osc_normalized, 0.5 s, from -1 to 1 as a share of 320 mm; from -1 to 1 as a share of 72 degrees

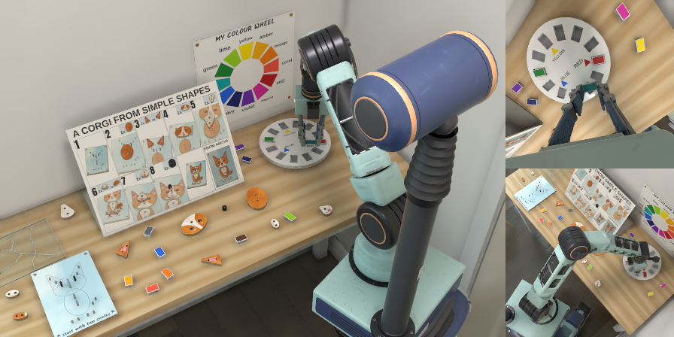R 454 -300 78, 5 -7 -100, -77 -64 1, 29. Base. Camera -346 835 1314, 48 -53 -70, -76 -65 -2

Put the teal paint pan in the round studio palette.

[0.264, 0.147, -0.054, -0.003, -0.003, 0.303, 0.65, 0.000, 0.000, 0.000]
